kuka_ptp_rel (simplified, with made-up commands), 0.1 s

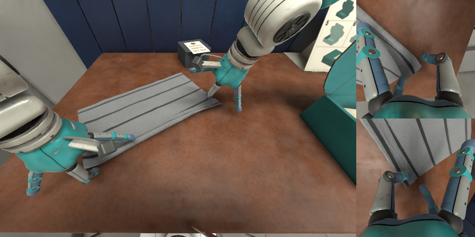R joints 91 36 -118 105 54 -39 149, 450 -111 49, 31 16 -94, 75 -65 13, 29, tips 0 -22 123, 95 0 110, 0 21 123, -93 0 112. L joints 81 42 -119 134 -130 60 -23, 236 188 30, 2 2 -100, -81 -59 -3, 28, tips 0 21 123, 93 0 112, 0 -20 123, -94 0 111. Torso joints 504. Base. Head 0 52. Camera 152 0 290, 62 0 -79, 0 -100 0

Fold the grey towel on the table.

R: PTP_REL {A1 -0.24, A2 0.33, A3 0.05, A4 0.62, A5 -0.70, A6 -0.32, A7 0.46}
R: GRIP(30.4)
L: PTP_REL {A1 -0.27, A2 -0.89, A3 0.13, A4 0.03, A5 -0.17, A6 0.98, A7 0.81}
L: GRIP(29.9)
